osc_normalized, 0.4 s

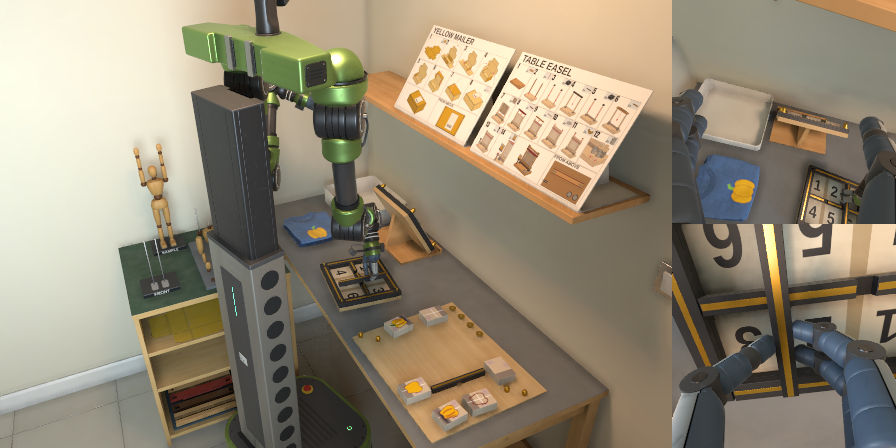R 366 -27 61, 0 4 -100, 43 90 3, 11, tips 0 -14 145, 12 14 147, -12 14 146. L 474 324 580, 81 -18 -55, -14 -98 11, 126, tips 0 75 145, 12 -74 147, -12 -74 147. Base. Camera -790 -1274 1268, 54 67 -50, 77 -64 -3

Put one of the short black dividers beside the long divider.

[-0.001, 0.000, -0.029, 0.006, 0.011, 0.000, 1.00, 0.000, 0.000, 0.000, 0.000, 0.000, 0.000, 0.000, 0.000, 0.000, 0.000, 0.000, 0.000, 0.000, 0.000, 0.000, -1.00, 0.000, 0.000, 0.000, 0.000, 0.000, 0.000, 0.000, 0.000, 0.000, 0.000, 0.000, 0.000]
